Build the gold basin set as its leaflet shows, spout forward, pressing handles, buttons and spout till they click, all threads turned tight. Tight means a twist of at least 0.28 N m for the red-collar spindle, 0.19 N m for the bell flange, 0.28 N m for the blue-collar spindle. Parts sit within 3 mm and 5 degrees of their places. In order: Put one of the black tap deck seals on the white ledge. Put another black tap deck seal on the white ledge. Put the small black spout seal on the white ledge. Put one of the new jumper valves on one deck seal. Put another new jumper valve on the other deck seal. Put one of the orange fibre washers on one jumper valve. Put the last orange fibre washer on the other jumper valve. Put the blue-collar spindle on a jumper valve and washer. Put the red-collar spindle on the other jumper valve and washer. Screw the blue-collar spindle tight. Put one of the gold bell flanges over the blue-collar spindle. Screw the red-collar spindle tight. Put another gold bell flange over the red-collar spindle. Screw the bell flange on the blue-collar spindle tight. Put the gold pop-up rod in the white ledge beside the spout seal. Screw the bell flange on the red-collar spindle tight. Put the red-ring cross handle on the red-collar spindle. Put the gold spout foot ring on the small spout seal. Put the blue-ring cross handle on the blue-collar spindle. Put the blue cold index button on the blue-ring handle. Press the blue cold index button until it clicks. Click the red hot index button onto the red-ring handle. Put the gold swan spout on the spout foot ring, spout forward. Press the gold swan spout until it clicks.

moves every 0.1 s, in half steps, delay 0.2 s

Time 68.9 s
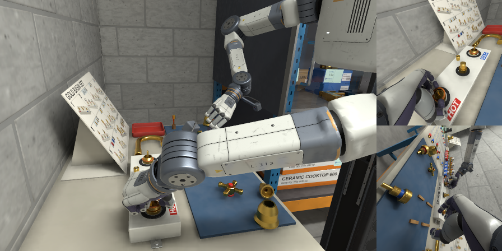C520 R524580450434576498493491401027t515518624i515576625m506543574r490540566l479539560e552497542 L481590364514592535595497469018t517477606i517431608m507456568r490459560l478460555e572520327

R578534484508474524500e524552494 L500506500t499501501i500498500
R567530488507478519500e525546496 L497492500t499504500i499496500
R553524491505484515500 L500480500t499504500
R532512494502490510500 L500474500t500502500i500496500m500500502r500500501l500500501
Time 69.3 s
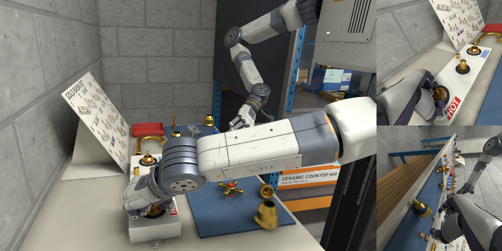C520 R538586448424565490510497401027t515518624i515576625m506543574r490540566l479539560e556505541 L481592364514592535595497469018t517477606i517431608m507456568r490459560l478460555e572520327

R513504498502496504500 L501476499i500498500m500500504r500500502l500501502
Lm500500505l501502503
R497500500 Lr500500502l501501503
Lr500500502
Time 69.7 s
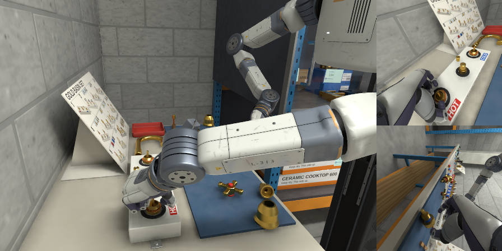C520 R546589446420559486518500402027t515518624i515576625m506543574r490540566l479539560e558510540 L481587364514593535595497469024t516480606i517426608m507456571r490459562l478460556e573518325

L500498500m500500501r500500502
Lr500500502l500500501
hold
Lt500501501i500499502
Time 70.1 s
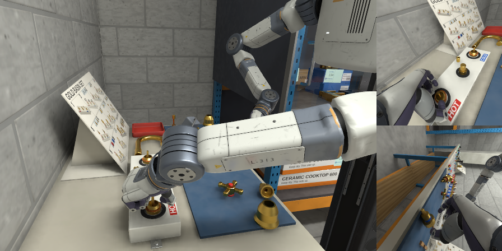C520 R545589446420559486518500402027t515518624i515576625m506543574r490540566l479539560e558510540 L481587364514592535595497469024t517480606i517426608m507456573r490459564l479461559e573518324

Lt501505508i499493510
Lt502515516i498481516r500501501
Lt501525515i499475513
Lt499525509i500481506
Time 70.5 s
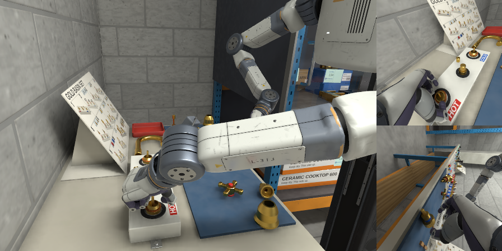C520 R545589446420559486518500402027t515518624i515576625m506543574r490540566l479539560e558510540 L481587364514592535595497469029t517483611i516421615m507456574r490459565l479461559e573518324

Li501488500
Lt497508499
hold
hold
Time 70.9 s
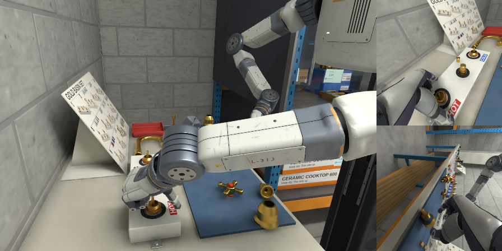C520 R545589446420559486518500402027t515518624i515576625m506543574r490540566l479539560e558510540 L481587364514592535595497469069t517510624i515396624m507456574r490460566l479461559e573518324

Lt500501500
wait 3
R499504499500502500500
R499508499500504500500
R499522499
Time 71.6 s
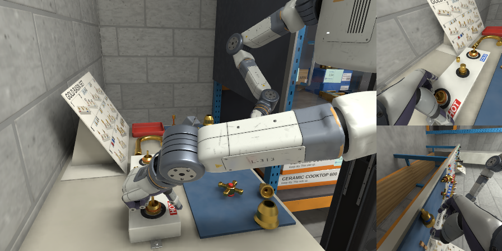C520 R545589446420559486518500402027t515518624i515576625m506543574r490540566l479539560e558510540 L481587364514592535595497469072t515512623i515395624m507456574r490460566l479461559e573518324

R499532501
R500534500
R500526500t500505500i500495500
R500520500
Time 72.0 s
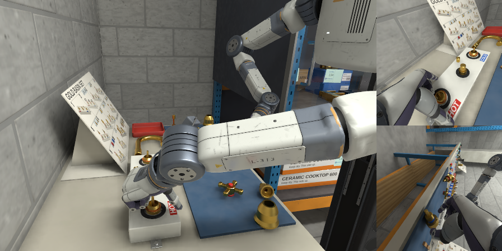C520 R545593446420559487516500401027t515518624i515576625m506543574r490540566l479539560e558513538 L481587364514592535595497469071t515512623i515395624m507456574r490460566l479461559e573518324

R500514500t500505500i500495500
Rt500504500i500495500
Rt500504500i500495500
Rt500504500i500495500
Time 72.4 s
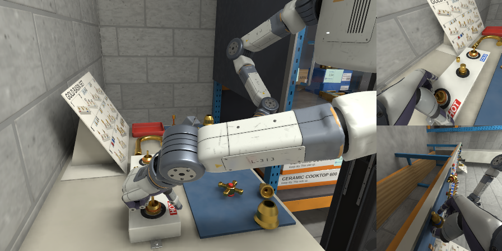C520 R545597446420559487516500401021t515522624i515572625m506543574r490540566l479539560e558515537 L481587364514592535595497469071t515512623i515395624m507456574r490460566l479461559e573518324

Rt500504500i500495500
Rt500504500i500495500
Rt500505500i500495500
Rt499505500i500495500
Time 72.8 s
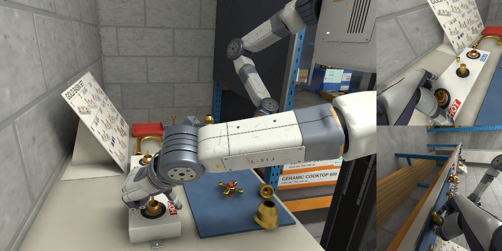C520 R545597446420559487516500401013t515526624i515566625m506543574r490540566l479539560e558515537 L481587364514592535595497469071t515512623i515395624m507456574r490460566l479461559e573518324

Rt499505500i500494500
Rt500504499i501495499r500500499l500500499
Rt501510497i502489496m500500498r500500497l500500497
Rt502517494i503483493m500500497l501500497
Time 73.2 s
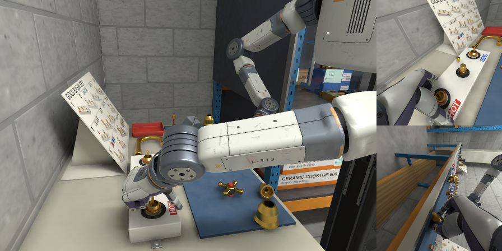C520 R545597446420559487516500401008t515530625i515562626m506543574r490540566l479539560e558515537 L481587364514592535595497469071t515512623i515395624m507456574r490460566l479461559e573518324

Rt502518493m500500497r500500497
Rt502520494i503482494m500500497r500500497l501501497
R500488500497502497500t502519494m500500497r500500497 L510498504496498502500t500489501i500511501
R497466497495504493500m500500497r500500497e495478512 L528494511486498504500
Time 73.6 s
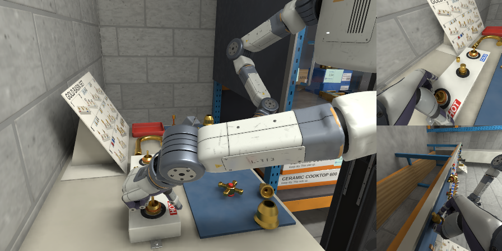C520 R545597446420559487516500401007t515531624i516560625m506543571r490540563l479539557e558515537 L481587364514592535595497469071t515512623i515395624m507456574r490460566l479461559e573518324

R488448495492508485500m500500497r500500497l500500498e492466517 L551492521478496504500t500486501i500513501
R475446491490510478500e490460518 L571492531473496506500t500488500i500512500
R461454489487514472500m500500497r500501497l500500498e489462515 L583494537471494506500t500487500i500513500
R452460484484516473500e485464508 L583496539468494506500t500487500i500511500
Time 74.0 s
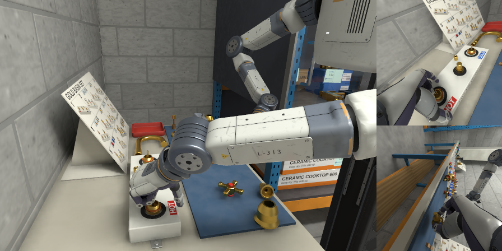C520 R544592446423562488513497401006t515531624i516561626m507544568r490540560l479540554e558511539 L485586365512595528595496471054t515501624i515407625m507456574r490460566l479461559e576516319

R450466484483516471500m500500497l500501498 L580496539464492508500t500498500i500501500
R445472483483516468500 L583498539461492508500t500495500i500505500m500500499r500500498l500500499
R444476485483516468500t503518494m500501498r499501499 L581498538461492508500t500498500m500500501r499500500l500500501
R442476483483516468500 L581500538459492509500r500500501
